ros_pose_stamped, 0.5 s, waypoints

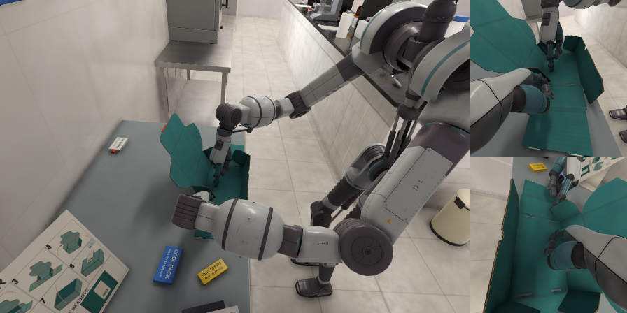R 603 -46 817, -16 -24 -96, 51 81 -29, 0, tips 44 96 117, 41 145 146, 8 50 80. L 635 218 808, -33 -10 -94, -32 95 1, 0, tips 44 -96 117, 40 -135 150, 8 -50 80. Base. Camera 605 800 1575, -4 -78 -63, -100 -1 8
right_pose: {position: {x: 0.6031, y: -0.0462, z: 0.8165}, orientation: {x: -0.277, y: -0.950, z: 0.139, w: 0.046}}
right_gripper: {position: 0.0000}
right_thumb: {thumb_x: 0.0441, thumb_y: 0.0955, thumb_z: 0.1168}
right_index: {index_x: 0.0409, index_y: 0.1451, index_z: 0.1459}
right_middle: {middle_x: 0.0077, middle_y: 0.0495, middle_z: 0.0802}
left_pose: {position: {x: 0.6352, y: 0.2180, z: 0.8082}, orientation: {x: 0.160, y: -0.971, z: 0.022, w: 0.174}}
left_gripper: {position: 0.0000}
left_thumb: {thumb_x: 0.0440, thumb_y: -0.0958, thumb_z: 0.1174}
left_index: {index_x: 0.0404, index_y: -0.1351, index_z: 0.1498}
left_middle: {middle_x: 0.0078, middle_y: -0.0501, middle_z: 0.0802}
base: {forward: 0.0000, left: 0.0000, turn_left: 0.000}

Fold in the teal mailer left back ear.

right_pose: {position: {x: 0.5987, y: -0.0520, z: 0.7996}, orientation: {x: -0.277, y: -0.940, z: 0.190, w: 0.056}}
right_thumb: {thumb_x: 0.0446, thumb_y: 0.0955, thumb_z: 0.1172}
right_index: {index_x: 0.0387, index_y: 0.1304, index_z: 0.1518}
right_middle: {middle_x: 0.0077, middle_y: 0.0492, middle_z: 0.0800}
left_pose: {position: {x: 0.6155, y: 0.1878, z: 0.8182}, orientation: {x: 0.211, y: -0.977, z: 0.016, w: 0.006}}
left_thumb: {thumb_x: 0.0439, thumb_y: -0.0957, thumb_z: 0.1173}
left_index: {index_x: 0.0413, index_y: -0.1356, index_z: 0.1496}
left_middle: {middle_x: 0.0078, middle_y: -0.0501, middle_z: 0.0801}
base: {forward: -0.0001, left: -0.0005, turn_left: -0.001}
